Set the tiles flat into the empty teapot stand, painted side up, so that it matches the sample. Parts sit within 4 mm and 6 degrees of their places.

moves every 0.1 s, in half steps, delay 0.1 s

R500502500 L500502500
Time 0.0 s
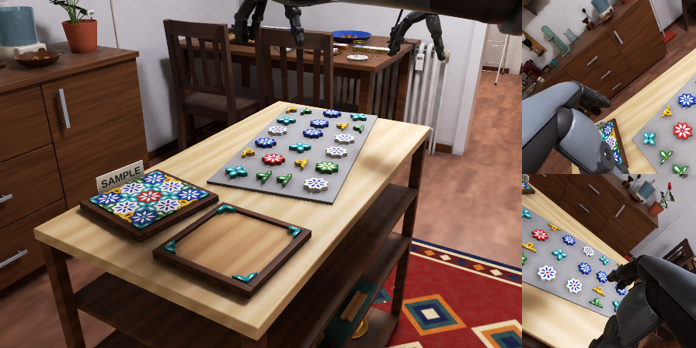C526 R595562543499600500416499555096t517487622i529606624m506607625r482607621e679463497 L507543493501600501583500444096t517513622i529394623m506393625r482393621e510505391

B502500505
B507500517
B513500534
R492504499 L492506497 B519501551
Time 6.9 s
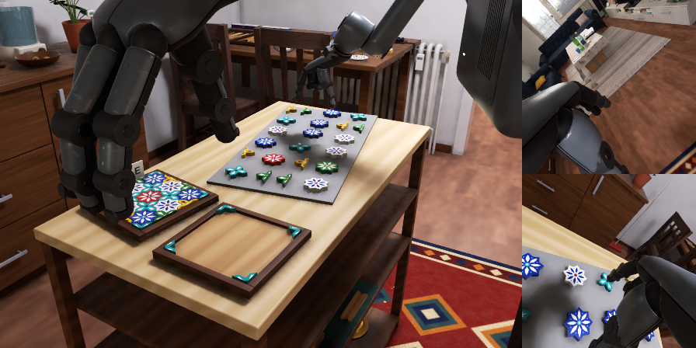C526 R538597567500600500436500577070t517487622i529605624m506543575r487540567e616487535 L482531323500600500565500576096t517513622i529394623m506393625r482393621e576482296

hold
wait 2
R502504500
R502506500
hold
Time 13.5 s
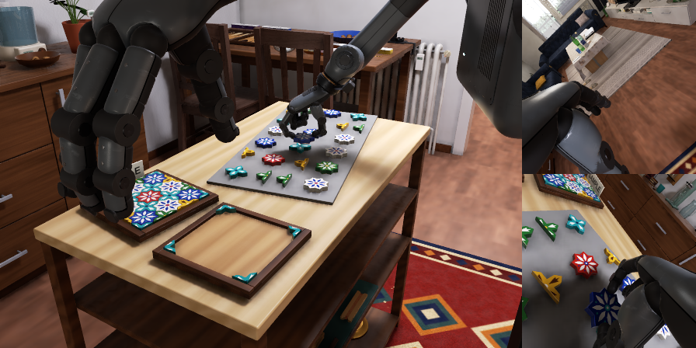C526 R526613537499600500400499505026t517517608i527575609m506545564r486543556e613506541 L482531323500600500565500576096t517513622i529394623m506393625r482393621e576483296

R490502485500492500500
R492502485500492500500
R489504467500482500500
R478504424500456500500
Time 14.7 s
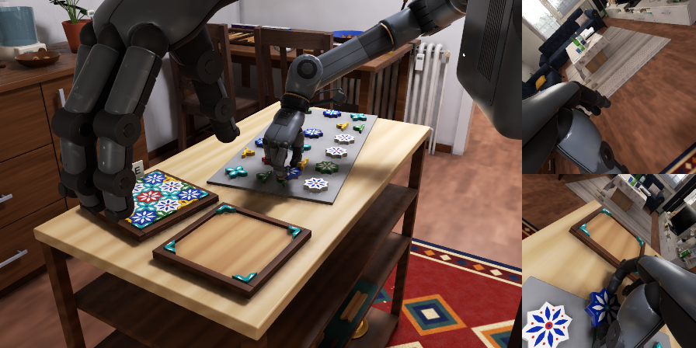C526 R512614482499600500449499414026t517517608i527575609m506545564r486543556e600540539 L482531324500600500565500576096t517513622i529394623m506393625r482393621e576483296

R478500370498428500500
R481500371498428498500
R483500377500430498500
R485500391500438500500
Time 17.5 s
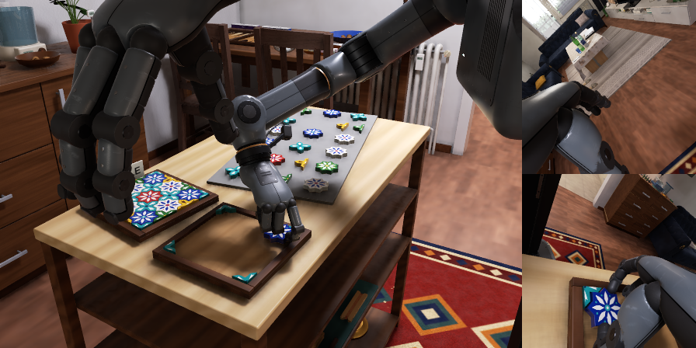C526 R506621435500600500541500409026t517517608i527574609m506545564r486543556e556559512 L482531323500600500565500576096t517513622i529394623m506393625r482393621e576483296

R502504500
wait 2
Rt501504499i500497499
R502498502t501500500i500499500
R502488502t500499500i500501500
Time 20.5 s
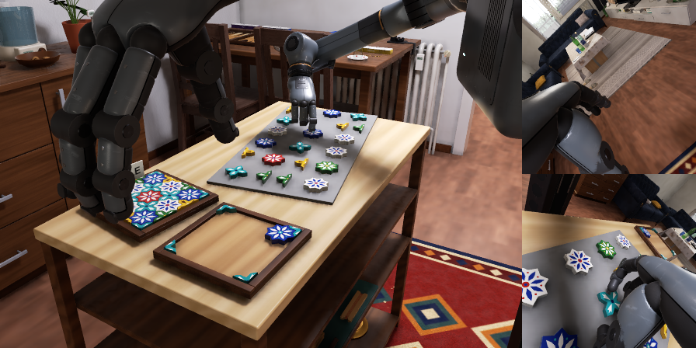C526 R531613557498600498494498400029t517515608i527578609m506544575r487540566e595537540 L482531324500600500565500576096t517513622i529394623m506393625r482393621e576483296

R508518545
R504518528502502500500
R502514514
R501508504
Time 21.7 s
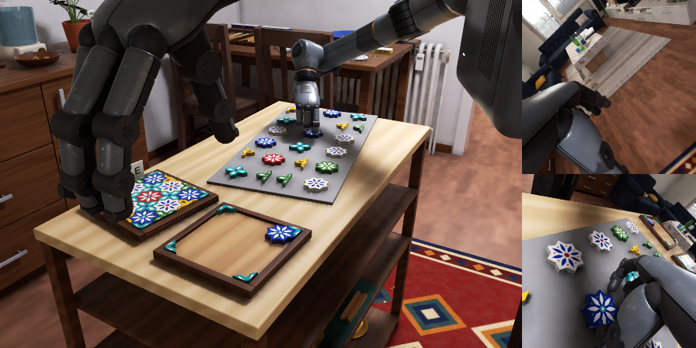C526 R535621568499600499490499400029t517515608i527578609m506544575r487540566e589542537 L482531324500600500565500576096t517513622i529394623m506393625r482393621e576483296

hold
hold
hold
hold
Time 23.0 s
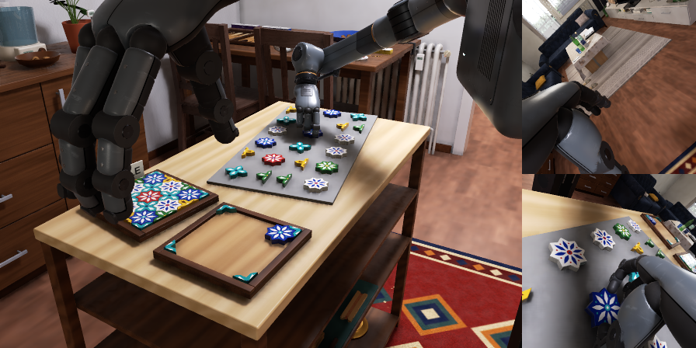C526 R535622567499600499490499400026t517517608i527575609m506544572r487540563e589542537 L482531324500600500565500576096t517513622i529394623m506393625r482393621e576483296

R489470475500498500500m500500497
R480468454500494500500t501507498m500500497r500500497
R469470434500490500500
R458480413500488500500m500500497r500501497
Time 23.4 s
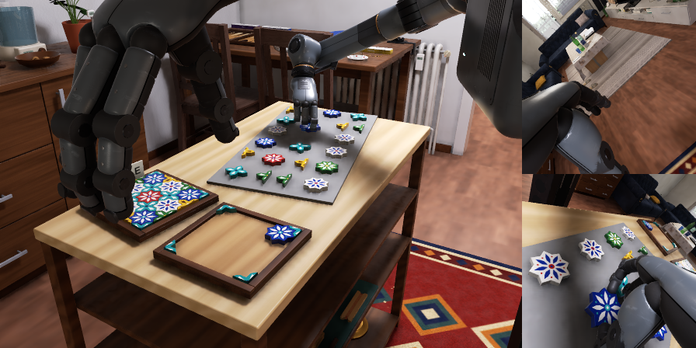C526 R530615558499600500494500400026t517517608i527575609m506544568r487541560e594537540 L482531324500600500565500576096t517513622i529394623m506393625r482393621e575483296

R452492396498488500500
R446498386498486500500m500500497r500501498
R444502382498486500500
R446502382500486500500
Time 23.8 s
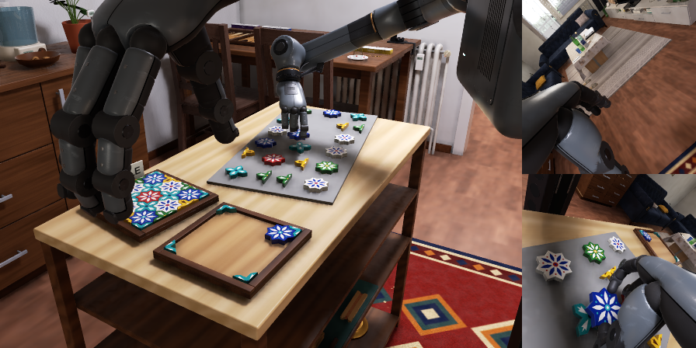C526 R519613534500600499505499400026t517517608i527575609m506544565r487542557e592537539 L482531324500600500565500576096t517513622i529394623m506393625r482393621e575483296

R446502382500486500500m500501499r500501499
R446502382498484500500
R446502384498484500500
R446502384498486500500
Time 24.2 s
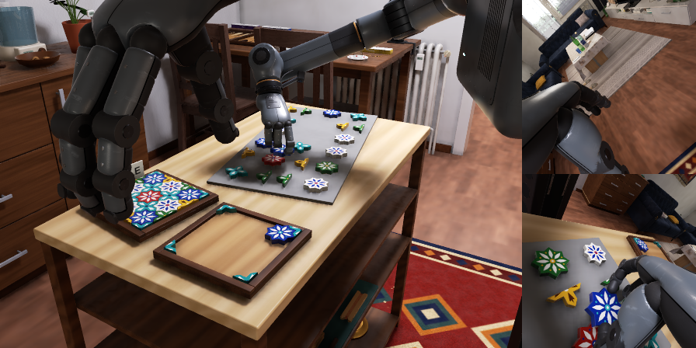C526 R508613509500600499516499401026t517517608i527575609m506545564r486543556e582543536 L482531324500600500565500576096t517513622i529394623m506393625r482393621e575483296

R446502384500486502500
R446502382500486502500
R444500382498486500500
R444502384498486500500
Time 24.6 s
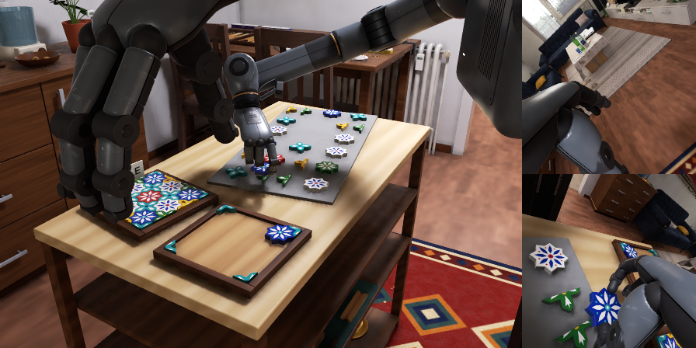C526 R496613483500600499526499404026t517517608i527575609m506545564r486543556e567548527 L482531324500600500565500576096t517513622i529394623m506393625r482393621e575483296

R446502384500486502500
R449502390500486502500
R455504405500488500500
R465512424500490500500 L502502500
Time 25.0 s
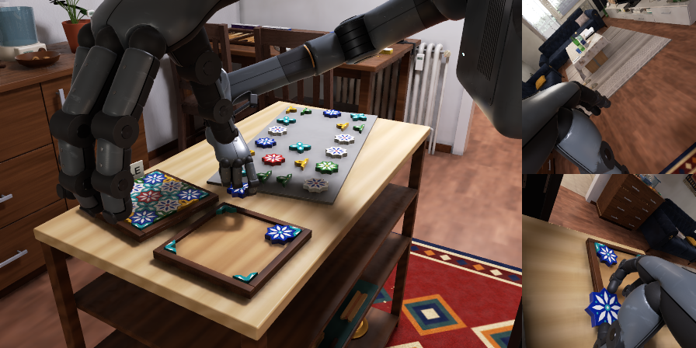C526 R485614460500600499536498407026t517517608i527575609m506545564r486543556e550551513 L482531323500600500565500576096t517513622i529394623m506393625r482393621e576483296

R474518445500492502500
R485518466
R491514481
R495510493
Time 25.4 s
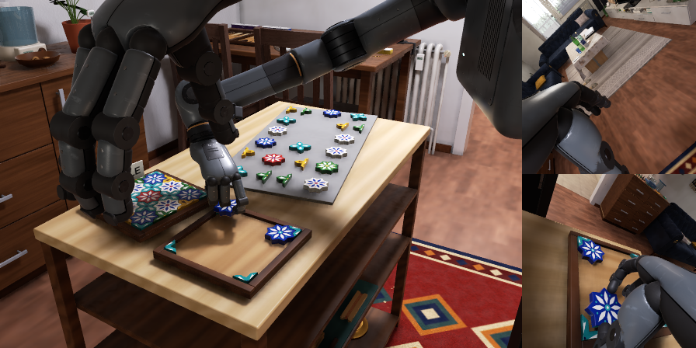C526 R481617452500600499539499408026t517517608i527575609m506545564r486543556e545552506 L482531323500600500565500576096t517513622i529394623m506393625r482393621e576483296

hold
hold
R500502498500498500500
hold
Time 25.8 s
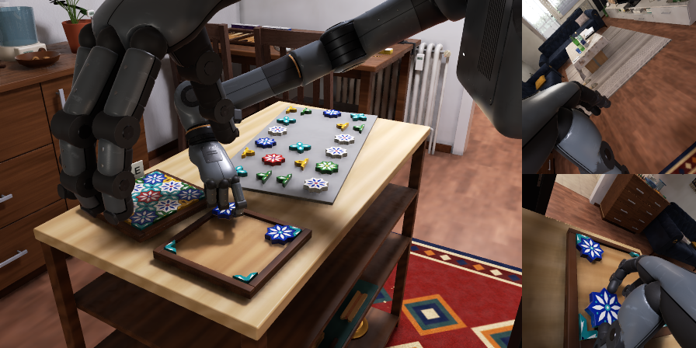C526 R481617451500600499539499408026t517517608i527575609m506545564r486543556e545552505 L482531323500600500565500576096t517513622i529394623m506393625r482393621e576483296

hold
R502504502
R502508502
R502512500500498500500
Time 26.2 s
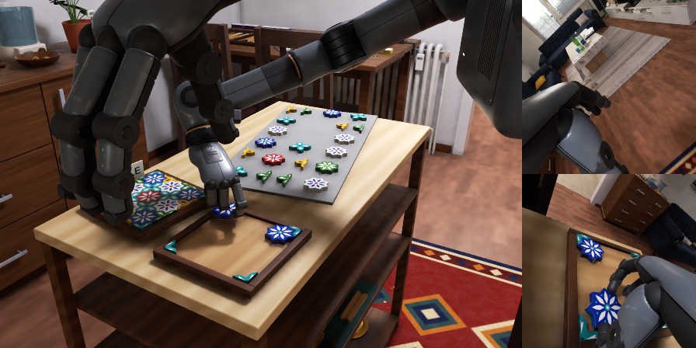C526 R481618451500600499540499408026t517517608i527575609m506545564r486543556e545552505 L482531323500600500565500576096t517513622i529394623m506393625r482393621e576483296

R500514500
R499512504
R499508506
R499506504
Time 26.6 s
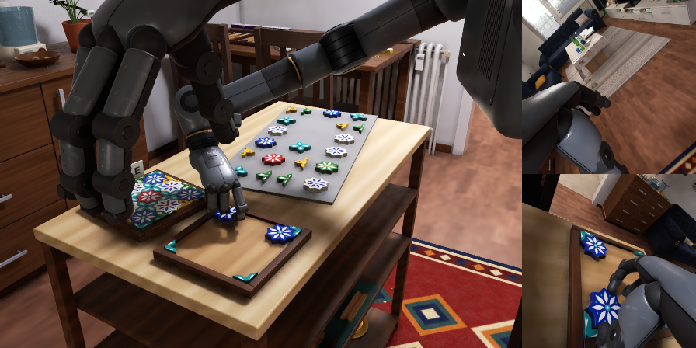C526 R481620452500600499541499409026t517517608i527575609m506545564r486543556e544553504 L482531323500600500565500576096t517513622i529394623m506393625r482393621e576483296

hold
R500504500
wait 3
Rt501503499i500496499
R500498502t501500500i500499500
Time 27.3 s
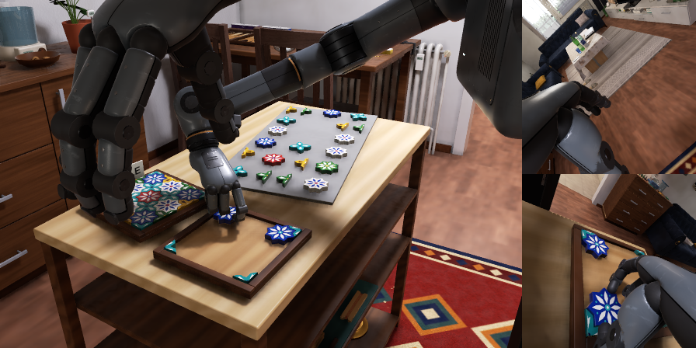C526 R481621452500600499541499409026t517517608i527575609m506545564r486543556e544553504 L482531323500600500565500576096t517513622i529394623m506393625r482393621e576483296

R500488502t500499500i500501500
R501478506502502498500t500498500i500502500
R503472520500508498500t500497501i501504500m500500501r500500501
R507470539500514500500t500493506i501507506m500499505r500499505e526494541
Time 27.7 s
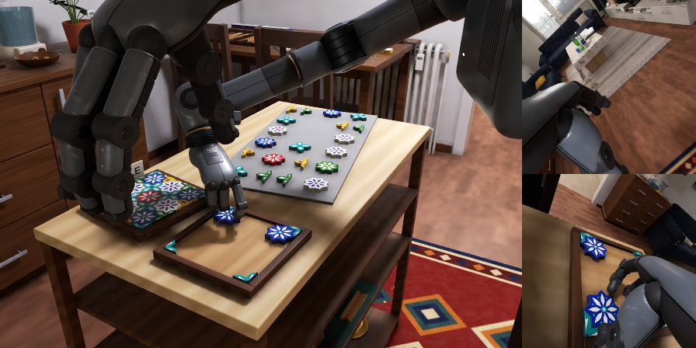C526 R481618452500600499540499409027t517516608i527576609m506545564r486543556e545552505 L482531323500600500565500576096t517513622i529394623m506393625r482393621e576483296

R515482565500522500500m500500506r500497506
R520494586500528500500m500500506r500498507
R522502606500536500500t500499501m500500506r500499505 L500502502
R524502620500540500500r500500504
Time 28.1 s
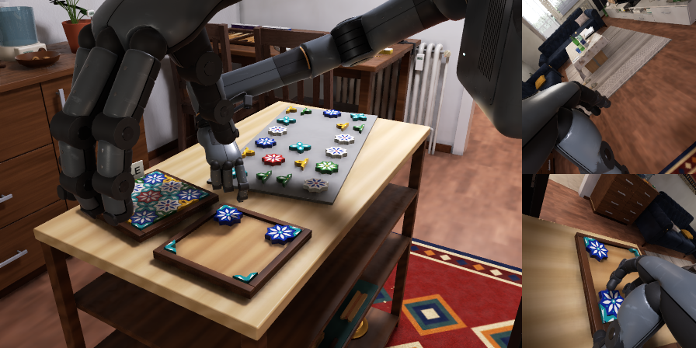C526 R484613468500600499523499403038t517509614i527583615m506544571r487540564e557551519 L482531323500600500565500576096t517513622i529394623m506393625r482393621e576483296

R525502628498542500500m500500503
R525502628498544500500
R527504626500544500500
R527504627500544500500
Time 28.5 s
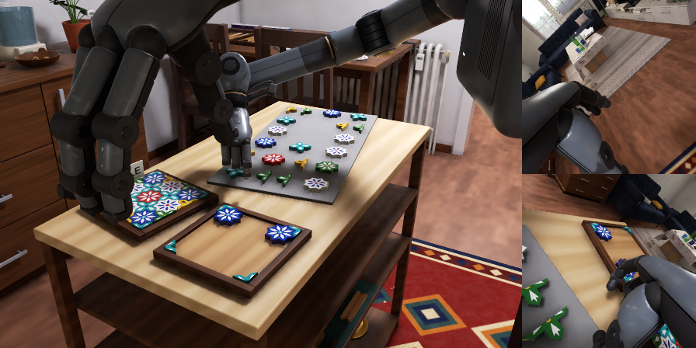C526 R490613495500600498491498400037t517510614i527583615m506544574r487540566e573547531 L482531324500600500565500576096t517513622i529394623m506393625r482393621e575483296

R528502629500542500500
R525502628500542500500
R525502628502544500500
R527504626502542500500
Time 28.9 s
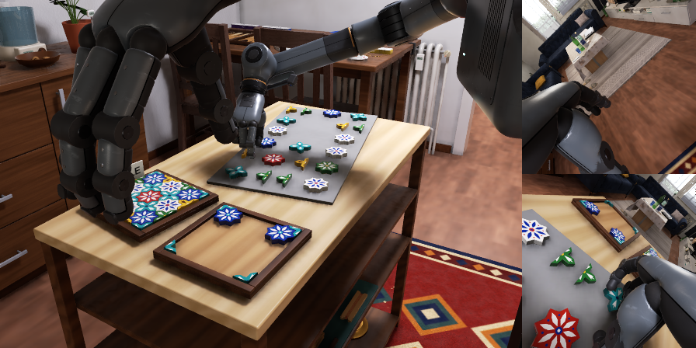C526 R495613523499600498459498409037t517510614i527583615m506544575r487540566e585543536 L482531324500600500565500576096t517513622i529394623m506393625r482393621e576483296

R523514612500538500500
R519524596500532500500e516510498
R514528573502524500500e506510497 L500502498
R509526549502516500500e503506496
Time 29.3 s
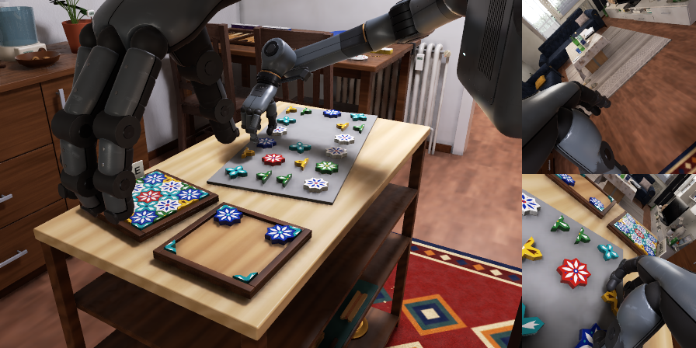C526 R500616546499600498436498423037t517510614i527583615m506544575r487540566e589545536 L482531324500600500565500576096t517513622i529394623m506393625r482393621e576483296

R506518529502510500500
R504514516502506500500
hold
hold
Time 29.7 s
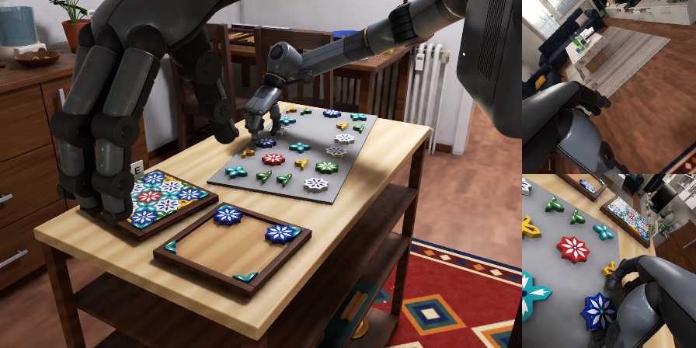C526 R501620552499600499431499427037t517510614i527583615m506544575r487540566e588546536 L482531323500600500565500576096t517513622i529394623m506393625r482393621e576483296

hold
R500516500t501505494i500495494
R500526500
R500522500t500505495i500496495
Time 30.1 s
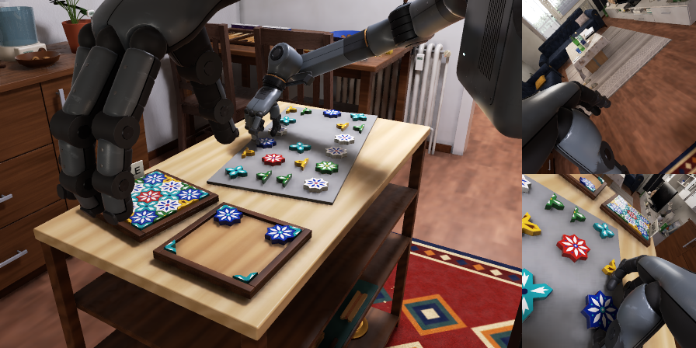C526 R501621552499600499431499427035t517511612i527581614m506544575r487540566e588546535 L482531323500600500565500576096t517513622i529394623m506393625r482393621e576482296

Rt500505498i500496498
Ri500496500
Rt500505500i500495500
Rt500501500i500499500
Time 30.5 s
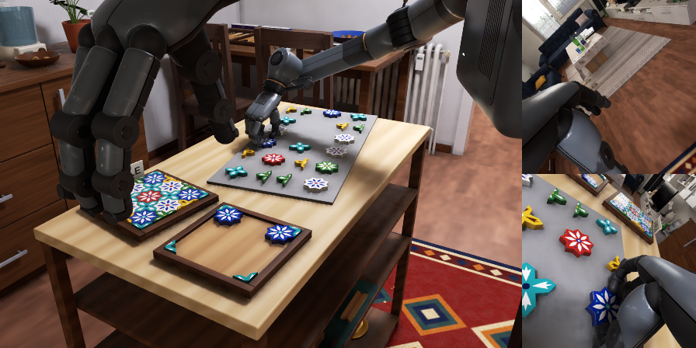C526 R501623552499600499431499427026t517517608i527576609m506544575r487540566e587548535 L482531323500600500565500576096t517513622i529394623m506393625r482393621e576483296

R500500500t500503499i500497498m500500499r500500499
R498490498t501506499i500495498m500500497r500500497
R493480495i500494498
R482472486t501507499m500500497r500500497
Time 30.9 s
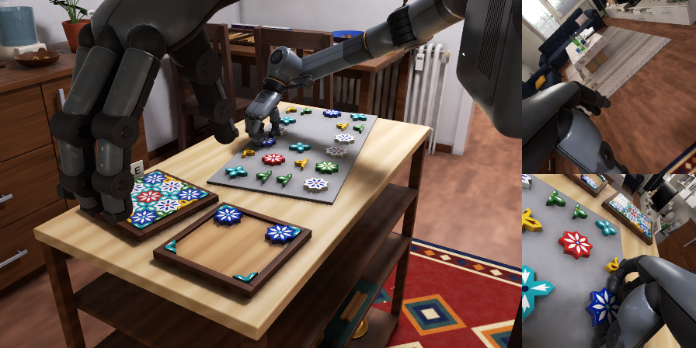C526 R501621551499600499431499427026t517517608i527575609m506544572r487540564e588546535 L482531323500600500565500576096t517513622i529394623m506393625r482393621e576483296

R468468472500496500500i500493498m500500497r500500497
R447468451498494500500m500500497r500500497
R429470435498494500500m500500497r500500497
R410466417500492500500
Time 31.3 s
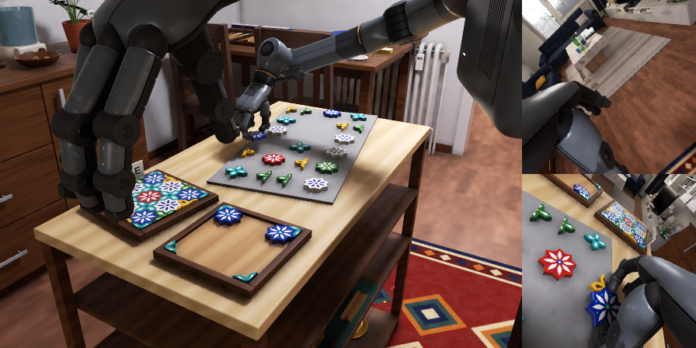C526 R490614542499600499434498425026t517517608i527575609m506544568r487540560e582545535 L482531323500600500565500576096t517513622i529394623m506393625r482393621e576483296

R403462406500490500500m500500497r500501497
R406474400500490502500
R413492397500490502500m500500497
R421502396500490500500r500501499
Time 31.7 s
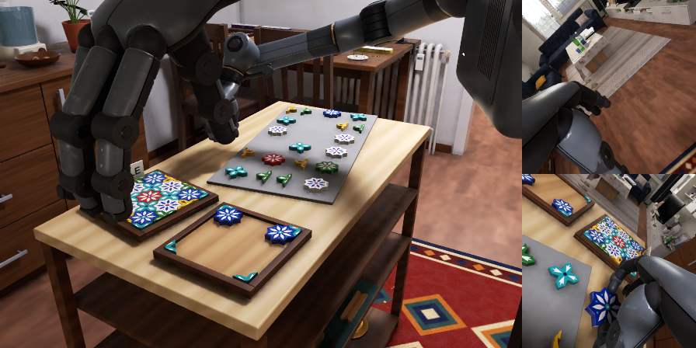C526 R470608520499600499440498420026t517517608i527575609m506544565r487541558e566545529 L482531323500600500565500576096t517513622i529394623m506393625r482393621e576483296

R429502397500490500500
R441500393500490502500 L500502502
R453500391500490502500
R465502390500490500500
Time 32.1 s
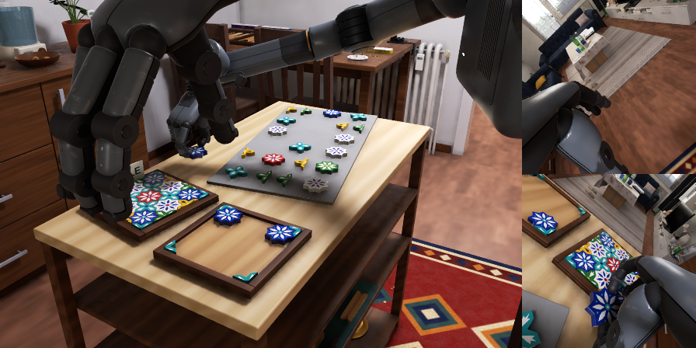C526 R457608498499600498446498416026t517517608i527575609m506544564r487542557e553546519 L482531324500600500565500576096t517513622i529394623m506393625r482393621e575483296

R475502386500490500500
R486500383500490502500 L502502498
R498502381500490502500
R508502380500490500500
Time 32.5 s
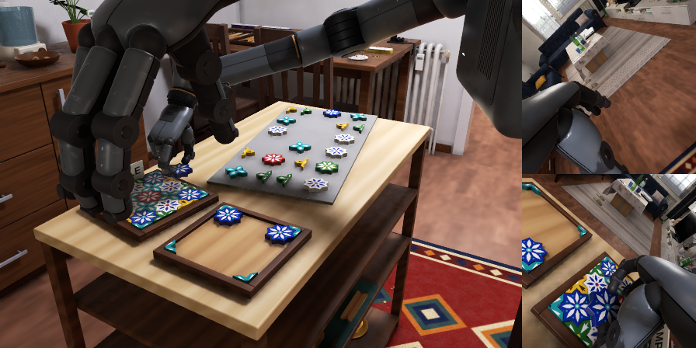C526 R454608472499600499452498412026t517517608i527575609m506544564r487542557e546547512 L482531323500600500565500576096t517513622i529394623m506393625r482393621e576482296

R518504380500490500500
R526512375498490500500
R532520379498490500500e492520471
R533526389500490500500
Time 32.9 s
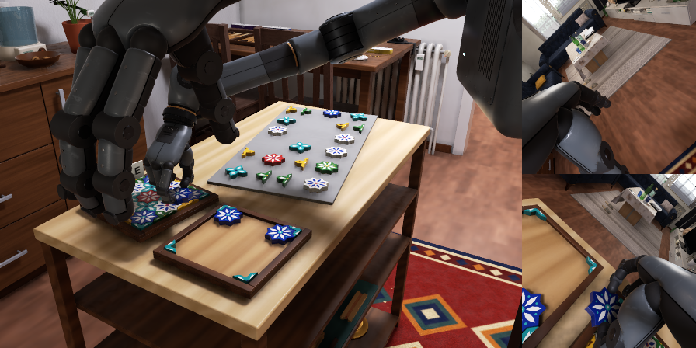C526 R459610446500600498459498409026t517517608i527575609m506544564r487542557e544549506 L482531323500600500565500576096t517513622i529394623m506393625r482393621e576482296

R530528407500492500500
R525526428498494500500
R518524451498496500500
R510518472 L500502502
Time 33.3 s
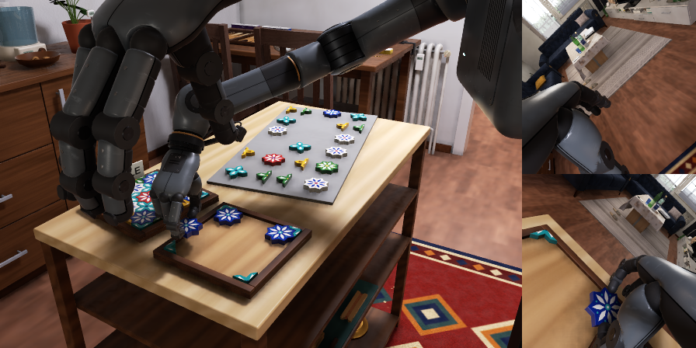C526 R464615430500600498463498407026t517517608i527575609m506544564r487542557e542553500 L482531323500600500565500576096t517513622i529394623m506393625r482393621e576482296

R506512485
hold
R502504498
hold
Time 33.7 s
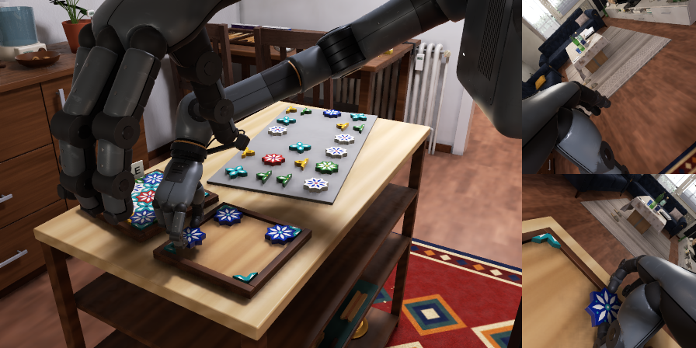C526 R465617428500600498464498407026t517517608i527575609m506544564r487542557e542553499 L482531323500600500565500576096t517513622i529394623m506393625r482393621e576483296

hold
R498508500502498500500
R498512500
R500514500
R500514500500500498500
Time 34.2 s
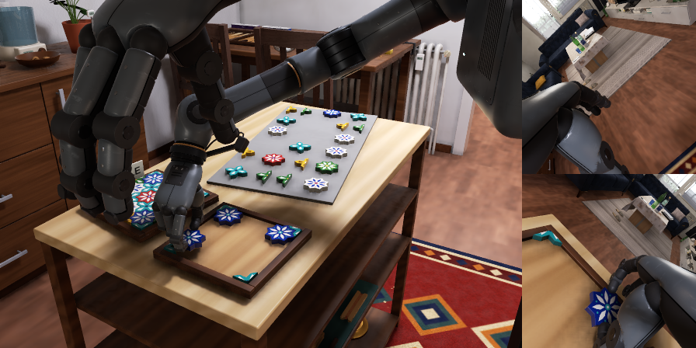C526 R465619428500600499465499407026t517517608i527575609m506544564r487542557e542554498 L482531323500600500565500576096t517513622i529394623m506393625r482393621e576483296

R496514501
R494512499
R494508499
R496506499
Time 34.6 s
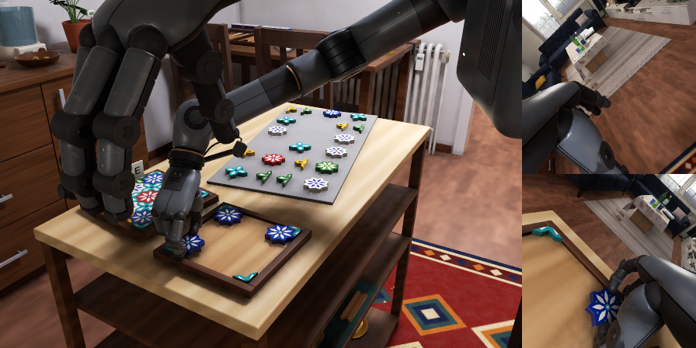C526 R464621427501600499465499407026t517517608i527575609m506544564r487542557e541555496 L482531323500600500565500576096t517513622i529394623m506393625r482393621e576483296

hold
hold
hold
R500502500t501506498i500495499m500501499r500501500
R500498500t500502500i500498500m500500499r500501500
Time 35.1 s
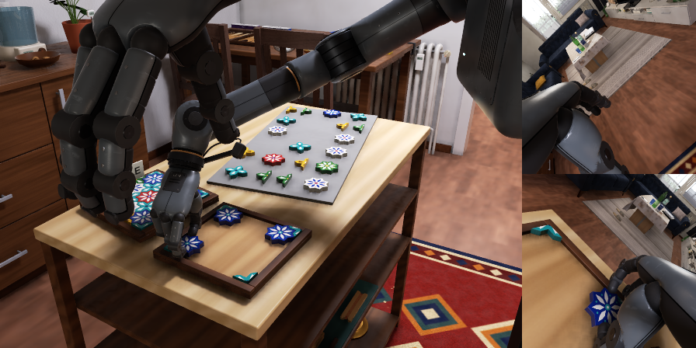C526 R464621427501600499465499406026t517517608i527575609m506544564r487542557e541555495 L482531323500600500565500576096t517513622i529394623m506393625r482393621e576483296

R500488502t500499500i500501500m500499500r500499500
R503478506t500498500m500499501r500499500
R510472517500504500500t500497500i500503500
R518470532500508500500t500494505i501506505m500500504r500499504
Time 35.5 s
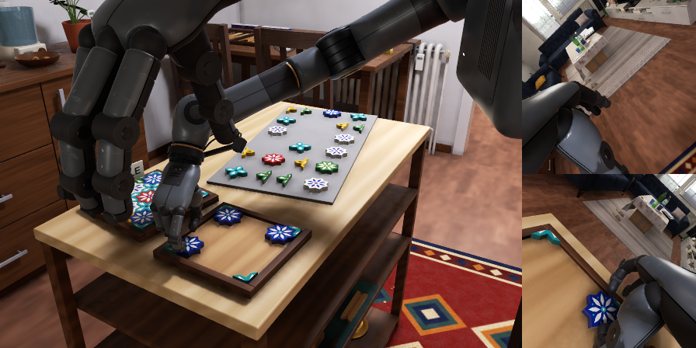C526 R465617428500600499464499407027t517516608i527576609m506544564r487542557e542553497 L482531323500600500565500576096t517513622i529394623m506393625r482393621e576483296

R532480554500512500500i500506507m500500506r500499505
R544492575500516500500i500504505m500499507r500499505
R555500595500518500500t500498502m500500506r500499505 L500500502
R563500605500522500500t500499501m500500504r500500504
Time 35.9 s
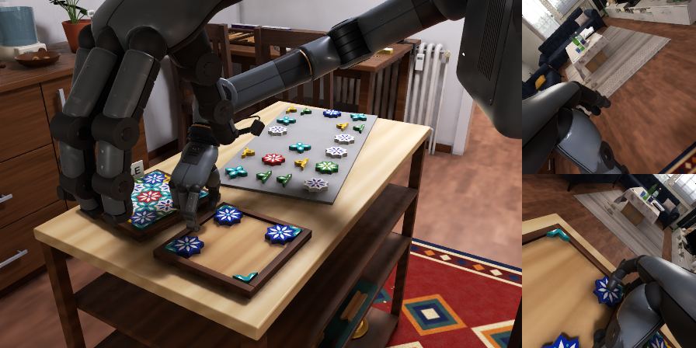C526 R474613444499600499453499412036t517510613i527582615m506543572r487540563e553551516 L482531323500600500565500576096t517513622i529394623m506393625r482393621e576483296

R565502610500524498500m500501503r500500503
R565502610500522498500r500500502
R563502611500522498500
R563504609500524498500
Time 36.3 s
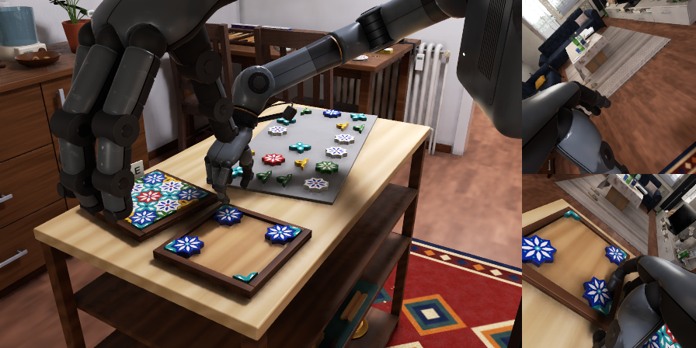C526 R488613468499600499439499421037t517510614i527583615m506544575r487540566e573545532 L482531324500600500565500576096t517513622i529394623m506393625r482393621e576483296

R563504611498524498500
R561502611500524500500
R561502611500524500500
R559502611500522500500
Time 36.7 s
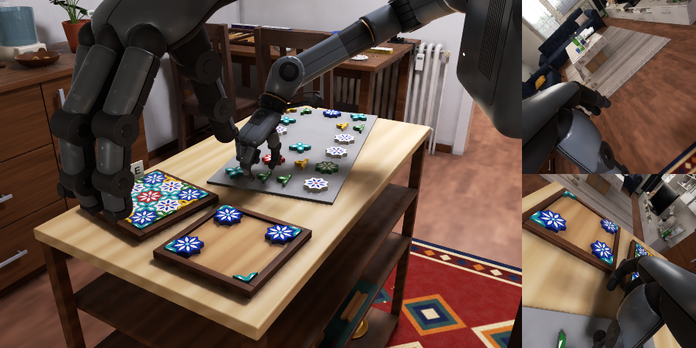C526 R501613492499600499425498433037t517510614i527583615m506544575r487540567e593534540 L482531324500600500565500576096t517513622i529394623m506393625r482393621e576483296

R560504613500522500500
R557504611500524500500
R557504611500524498500e569454501
R556504614500524500500e566466495
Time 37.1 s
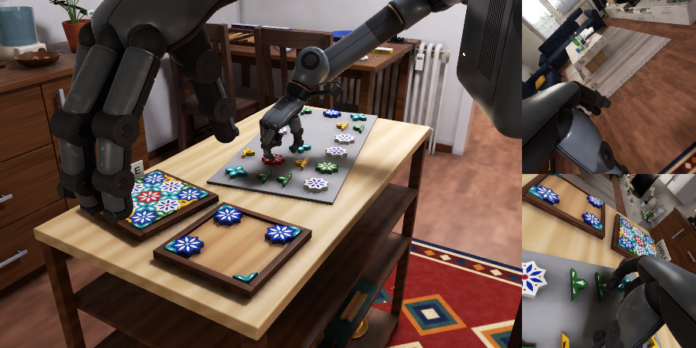C526 R514613515499600499415499447037t517510614i527583615m506544575r487540567e608524542 L482531324500600500565500576096t517513622i529394623m506393625r482393621e576483296

R556504614500524500500
R554504614500524500500
R552504614500524500500
R552504616502524500500
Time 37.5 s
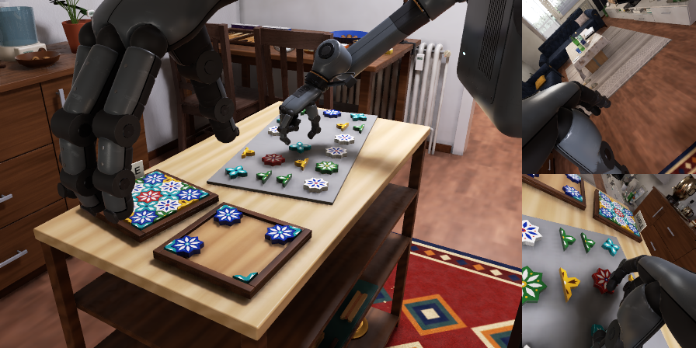C526 R525613539499600499407498463037t517510614i527583615m506544575r487540567e620520540 L482531323500600500565500576096t517513622i529394623m506393625r482393621e576482296

R552504616502524500500
R552504616500524500500e531510490
R550504614500524500500e525516491 Le500506498
R550504614502524500500
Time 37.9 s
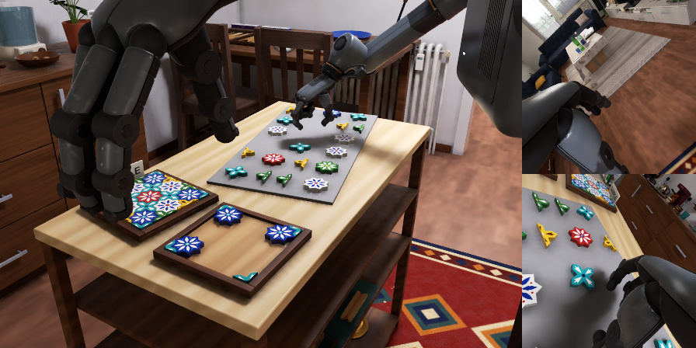C526 R536613564499600499402498480037t517510614i527583615m506544575r487540567e626523538 L482531323500600500565500576096t517513622i529394623m506393625r482393621e575483296

R548504615502524500500
R546502613500524500500
R548504613500524500500 L500504500
R545506611502524500500
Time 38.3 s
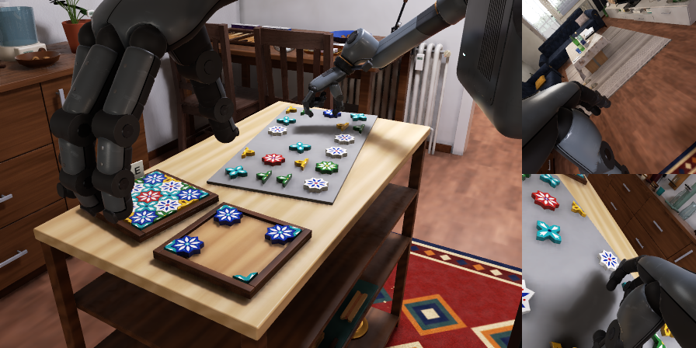C526 R547613589498600499400498498037t517510614i527583615m506544575r487540567e626528537 L482531324500600500565500576096t517513622i529394623m506393625r482393621e575483296

R542516599502520498500
R534522586502518498500
R525526565502514500500
R518524546502510500500
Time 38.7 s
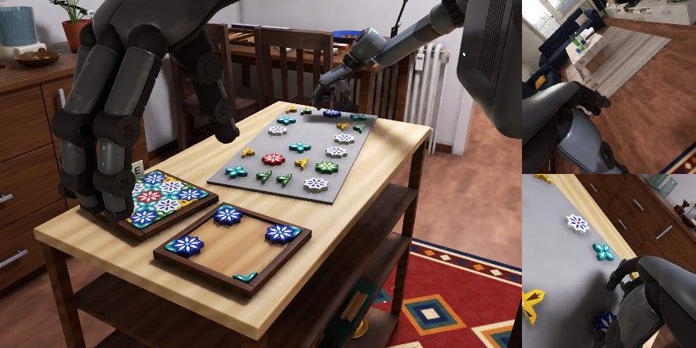C526 R555617607498600499401498511037t517510614i527583615m506544575r487540567e617537538 L482531324500600500565500576096t517513622i529394623m506393625r482393621e575483296

R510518527
R504512516
R501508506502502500500
hold
